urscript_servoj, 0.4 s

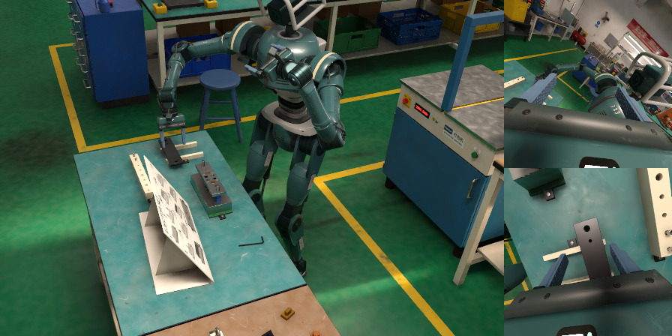R joints 50 62 -70 104 77 -62 -25, 442 -258 91, 14 29 -95, 89 -45 0, 78. L joints 65 39 -10 98 -44 87 -2, 375 162 608, -20 -97 -11, -90 14 41, 110. Torso joints 477. Base. Camera 1634 1284 1367, -60 -54 -59, -69 72 4
servoj([0.8640, 1.0839, -1.2143, 1.8141, 1.3359, -1.0796, -0.4426]) # right
rq_move(74) # right
servoj([1.1419, 0.6812, -0.1816, 1.7132, -0.7636, 1.5258, -0.0326]) # left
rq_move(0) # left
set_torso([0.477])
set_base([0.000, 0.000, 0.0000])

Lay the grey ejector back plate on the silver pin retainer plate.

servoj([0.8315, 1.1417, -1.2069, 1.7639, 1.4070, -1.0495, -0.6241]) # right
